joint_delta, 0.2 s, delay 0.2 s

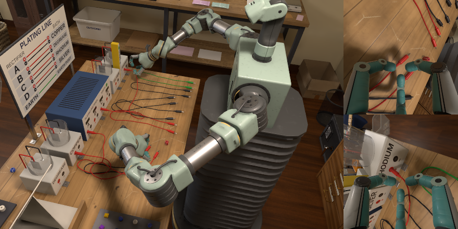R joints 81 57 -108 101 45 -57 -82, 623 -371 904, 70 -10 -71, -70 10 -71, 23, tips 0 -19 133, 17 10 133, -17 10 133. L joints 71 52 -94 103 126 -66 129, 415 159 871, -18 -56 -81, -24 -77 59, 23, tips 0 19 132, 17 -10 133, -17 -10 132. Torso joints 406. Base. Camera 194 903 1829, 11 -71 -69, -98 -20 6

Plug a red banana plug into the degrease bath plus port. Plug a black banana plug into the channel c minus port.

R571411499538877083937501t500500500i500500499m500500500 Lt500500501i501500500m500500500 B500500500
